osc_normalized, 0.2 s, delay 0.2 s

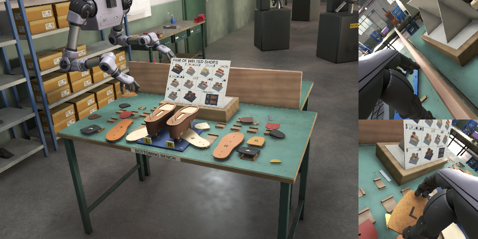R 335 -237 181, -9 14 -99, 88 47 -1, 69, tips 15 6 125, 24 85 125, 5 94 125, -12 41 59, -27 39 53. L 306 295 221, 16 1 -99, -98 16 -16, 96, tips 15 12 123, 26 -106 124, 5 -106 125, -16 -106 122, -40 -102 103. Base. Camera 1548 -1839 837, -44 80 -40, 89 45 -7

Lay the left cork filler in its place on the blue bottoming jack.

[0.041, 0.024, 0.028, 0.003, -0.013, 0.142, -0.13, 0.000, 0.000, 0.000, 0.000, 0.000, 0.000, 0.000, 0.000, 0.000, 0.000, 0.000, 0.000, 0.000, 0.000, 0.000, 0.000, 0.000, 0.000, 0.000, 0.000, 0.000, -1.00, 0.000, 0.000, 0.000, 0.000, 0.000, 0.000, 0.000, 0.000, 0.000, 0.000, 0.000, 0.000, 0.000, 0.000, 0.000, 0.000, 0.000, 0.000]
